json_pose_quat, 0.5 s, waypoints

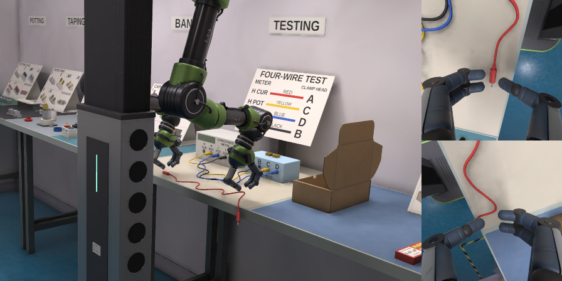R 250 -198 47, 16 -2 -99, 96 -21 16, 21, tips 0 -20 130, 12 18 131, -12 18 131. L 257 213 29, 14 0 -99, -99 1 -14, 20, tips 0 19 129, 12 -18 131, -12 -18 131. Base. Camera -957 -1302 528, 68 71 -19, 73 -68 5
{"right": {"position": [0.250, -0.198, 0.047], "rotation": [0.058, 0.776, 0.626, 0.059], "gripper": 0.021, "thumb": [0.000, -0.020, 0.130], "index": [0.012, 0.018, 0.131], "middle": [-0.012, 0.018, 0.131]}, "left": {"position": [0.257, 0.213, 0.029], "rotation": [0.050, -0.701, 0.709, -0.052], "gripper": 0.020, "thumb": [0.000, 0.019, 0.129], "index": [0.012, -0.018, 0.131], "middle": [-0.012, -0.018, 0.131]}, "base": [0.000, 0.000, 0.000]}

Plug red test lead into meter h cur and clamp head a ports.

{"right": {"position": [0.265, -0.180, 0.010], "rotation": [0.032, 0.688, 0.724, 0.035], "middle": [-0.012, 0.019, 0.131]}, "left": {"thumb": [0.000, 0.019, 0.130], "index": [0.012, -0.019, 0.131]}}
